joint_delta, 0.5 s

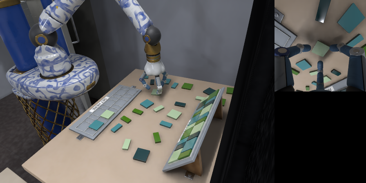R joints -45 47 -29 103 35 38 -17, 490 188 25, 1 1 -100, 97 22 1, 56, tips 0 -36 138, 31 18 138, -31 18 138. Torso joints 596. Base. Camera 865 -470 523, -50 67 -55, 84 53 -12

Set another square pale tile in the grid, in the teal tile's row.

R509516514500509481493501t500500500i500500500m500500501 B500500500
